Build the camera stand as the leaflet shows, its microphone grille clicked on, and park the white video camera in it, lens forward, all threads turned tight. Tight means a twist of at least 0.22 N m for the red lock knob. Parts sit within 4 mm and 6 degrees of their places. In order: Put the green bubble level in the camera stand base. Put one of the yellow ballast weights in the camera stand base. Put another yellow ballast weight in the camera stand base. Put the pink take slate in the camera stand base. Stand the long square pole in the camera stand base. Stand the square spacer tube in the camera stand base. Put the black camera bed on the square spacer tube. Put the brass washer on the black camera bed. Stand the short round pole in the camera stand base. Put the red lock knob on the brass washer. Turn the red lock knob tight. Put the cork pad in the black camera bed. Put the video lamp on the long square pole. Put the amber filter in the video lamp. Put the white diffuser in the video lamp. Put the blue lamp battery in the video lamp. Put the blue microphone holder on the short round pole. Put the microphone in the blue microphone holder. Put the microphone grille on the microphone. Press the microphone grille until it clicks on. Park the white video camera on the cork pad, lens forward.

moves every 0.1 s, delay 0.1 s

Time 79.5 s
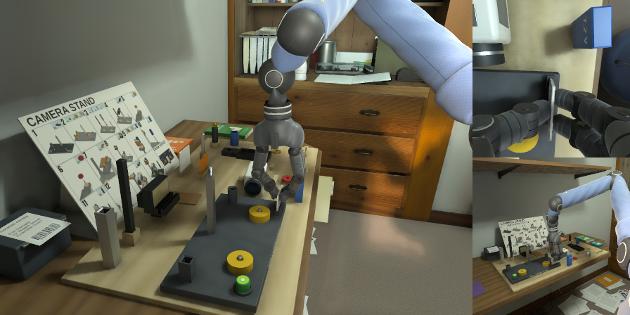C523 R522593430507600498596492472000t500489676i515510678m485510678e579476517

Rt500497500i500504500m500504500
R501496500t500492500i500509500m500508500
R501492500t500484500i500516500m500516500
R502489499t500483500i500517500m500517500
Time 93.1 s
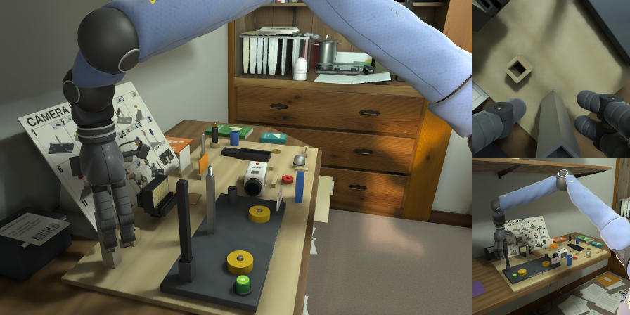C523 R439591387502600497549497413054t500461676i515537678m485538678e528473450

R497497498
hold
hold
hold
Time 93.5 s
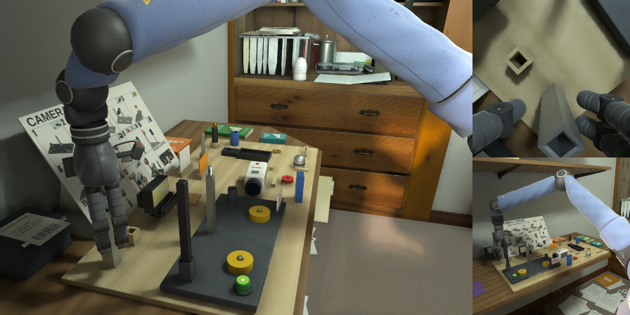C523 R437591386502600497550497413054t500461676i515537678m485538678e528474448

Rt500505500i500495500m500495500e495508501
hold
Rt500505500i500495500m500495500e494508499
Rt500505500i500495500m500495500
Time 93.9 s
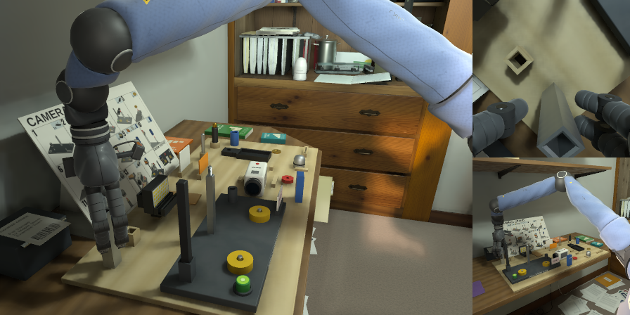C523 R437591386502600497550497413047t500464676i515534678m485535678e527475449

Rt500505500i500495500m500495500
Rt500505500i500495500m500495500
Rt500505500i500495500m500495500
Rt500505500i500496500m500495500
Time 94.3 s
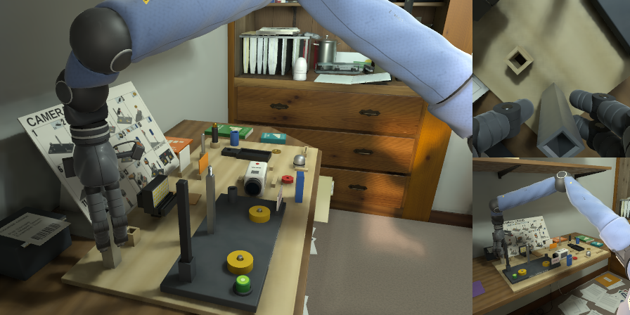C523 R437591386502600497550497413036t500470676i515528678m485529678e527475449

Rt500505500i500496500m500495500
Rt500504500i500496500m500495500
Rt500504500i500496500m500495500
Rt500504500i500496500m500495500
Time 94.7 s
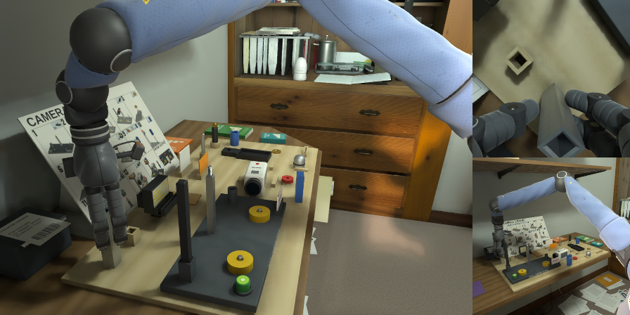C523 R437591386502600497550497413025t500476676i515524678m485523678e527475449

Rt500504500i500496500m500495500
Rt500499500i500495500m500500499
Rt500503499i500498499m500498499
Rt500508497i500496498m500494498
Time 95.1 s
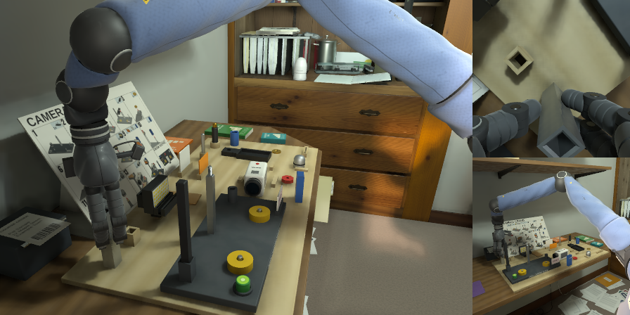C523 R437591386502600497550497413020t500477677i515520678m485520678e527475449

R501497499t500510496i500496498m500493498e495507500
R501493499t500509497i500495498e495508501
R502490500i500494498m500493498e497504499
R502487500e499500497
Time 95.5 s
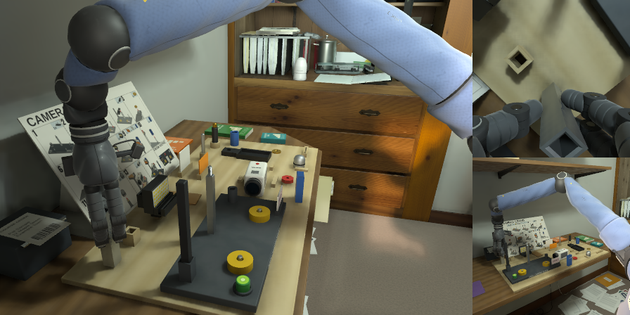C523 R437590386502600497550497413018t500479676i515520678m485520678e527476450

R502486500e499498495
R503485500501500500500t500509497e500497495
R509481503t500510497i500493498m500491498
R517475504t500511496i500492497m500490497
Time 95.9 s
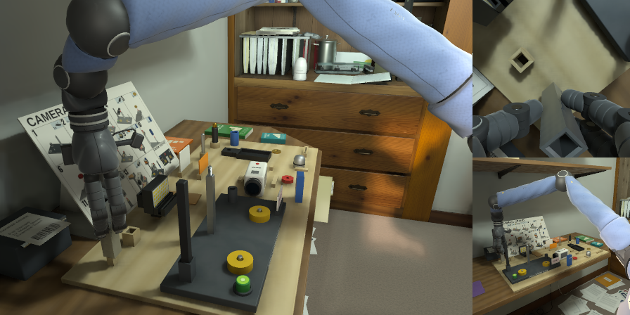C523 R438584386502600498550497413018t500480676i515520678m485520678e528474450

R528466505t500511496i500491497
R535462504
R540462503e524480517
R541464503e526480517
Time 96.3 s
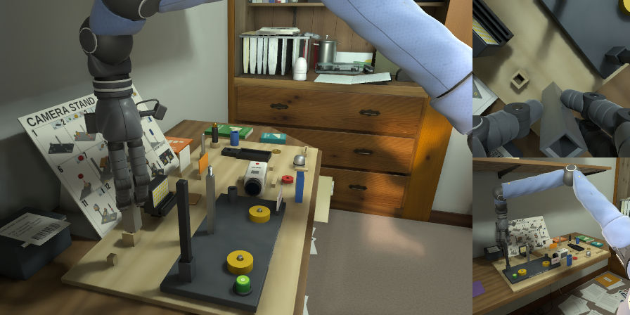C523 R450570389501600498549498413017t500480676i515519678m485520678e536467457

R542464506e526482520
R542466510e525486522
R542467515
R541469519
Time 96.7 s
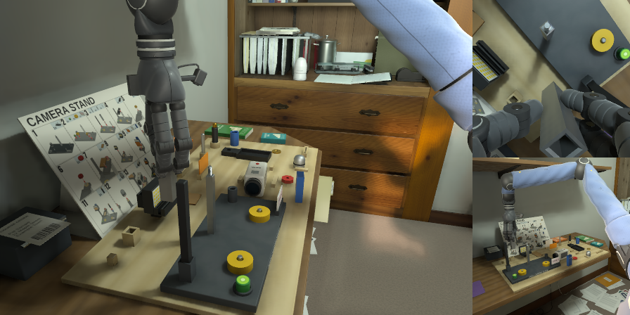C523 R468556393501600498550498413017t500480676i515519678m485520678e548459468

R536473523500501499500e535481518
R531479525e539477513
R522486522
R512494516
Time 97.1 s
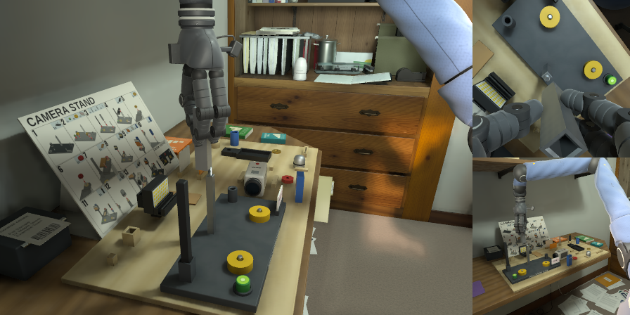C523 R482546403501600497549498413017t500480676i515519677m485520678e564451478

R504499509
hold
hold
hold
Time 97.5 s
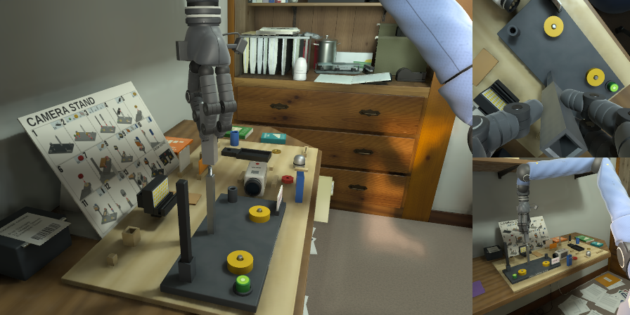C523 R484546406501600498549497413017t500480676i515519677m485520678e568451481

hold
hold
R501501501498500501500
R501505502496501501500
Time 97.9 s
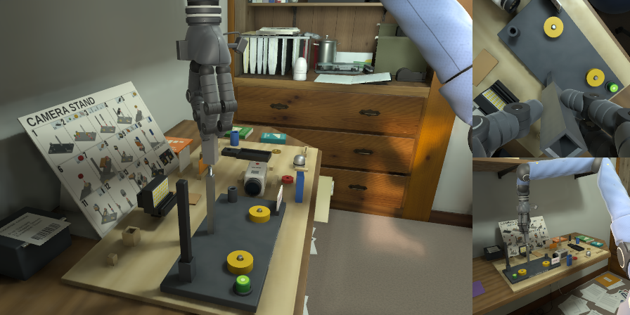C523 R484546406501600498549497413017t500480676i515519677m485520678e568450481

R501508502497501501500
R501509500
R502509498
R502509499
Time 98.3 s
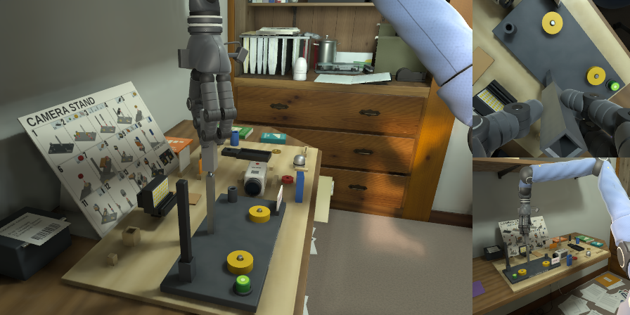C523 R483550407500600494548495412017t500480676i515519677m485520678e567455486

R502507500
R501504500
R501503500
R502504500
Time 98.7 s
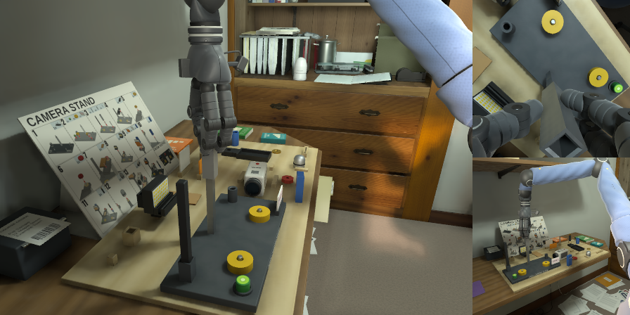C523 R483554407500600494548495412017t500480676i515519677m485520678e565457487

R502507500
R501510500
R501516500
R502521499
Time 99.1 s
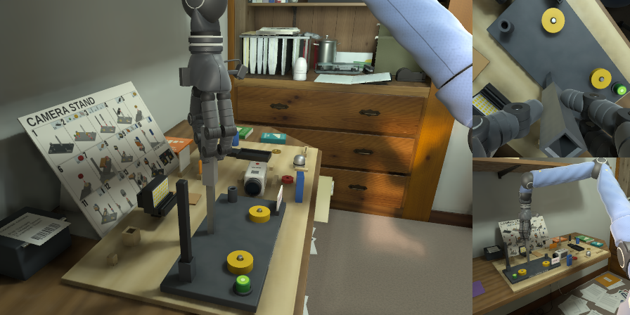C523 R483558407500600494548495412017t500480676i515519677m485520678e564458488

R502524499
R501524500
R501525500
R502525500
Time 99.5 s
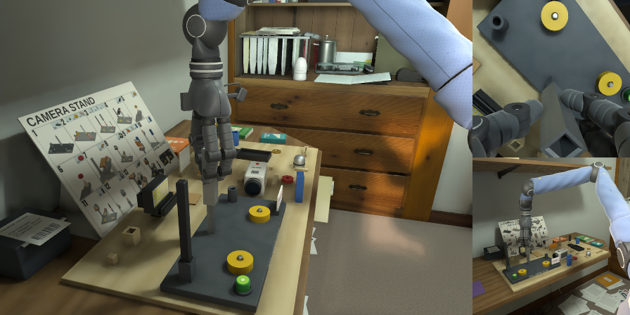C523 R483570407500600494548495412017t500480676i515519677m485520678e560463490

R502526500
R502525500
R501519500
R501513500
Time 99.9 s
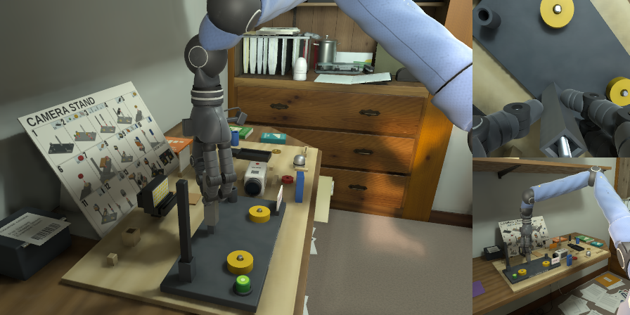C523 R483581407500600495548495412017t500480676i515519677m485520678e556469492

R502508500
R502505500
R501504500
R501504500
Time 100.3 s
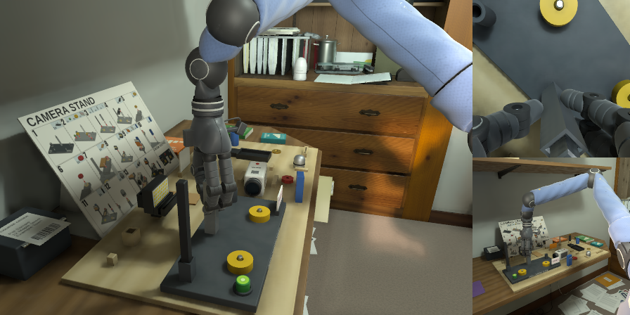C523 R483586407500600494548495413017t500480676i515519677m485520678e554471493

R502502500
R502501500
R501500500
R501499500i500493498m500489496
hold
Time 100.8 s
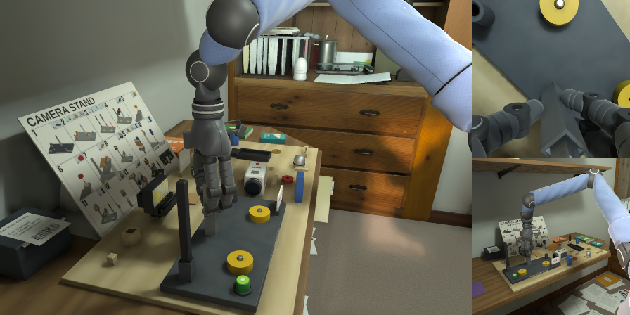C523 R483586407500600494548495413017t500480676i515519677m485519678e554472493

hold
Rt500506498i500496499m500495498
Rt500501500i500499500m500500501
Rt500498500i500501500m500501500
Rt500497500i500503500m500503500
Rt500496500i500504500m500504500
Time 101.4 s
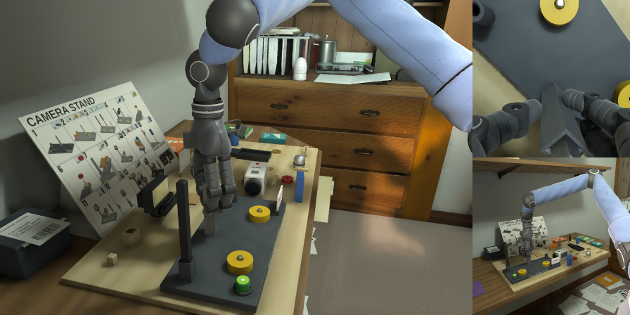C523 R483586407500600494548495413020t500478676i515520678m485521679e554472493

Rt500492500i500509500m500509500
Rt500487500i500514500m500514499
R503497500t500489500i500511500m500511499
R509496503t500493500
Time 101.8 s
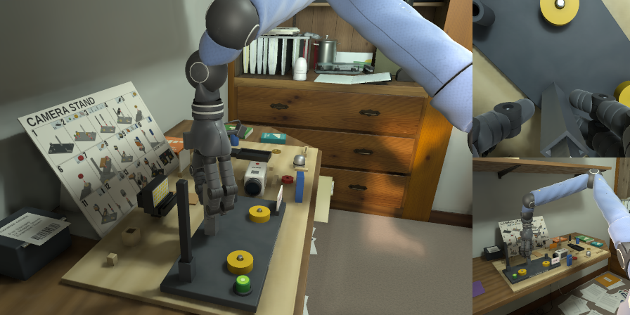C523 R483587407500600494548495413041t500468676i515531678m485532678e554472493

R516495507m500502500
R521494510
R522494511
R514495506
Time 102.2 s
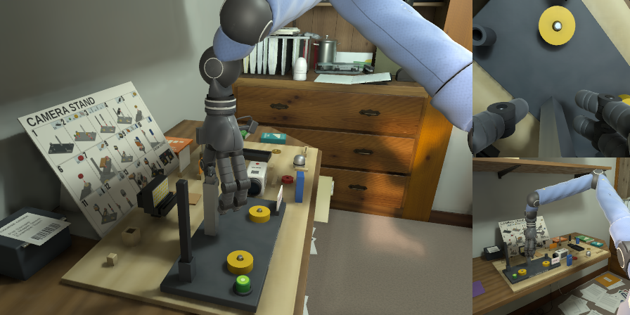C523 R490585411500600494548495412049t500463676i515535678m485536678e558473498

hold
hold
R501499500
R501498503t500504500i500496500m500496500
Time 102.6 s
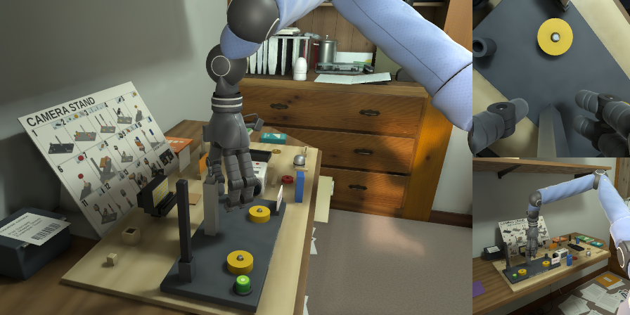C523 R492585411500600494548495413049t500463676i515535678m485536678e559473500

R502497513t500512500i500489500m500489500
R502497524i500489500m500489500
R500495536500499500500t500512500i500488500m500489500e519500517
R498492546t500503500i500493500e526489512
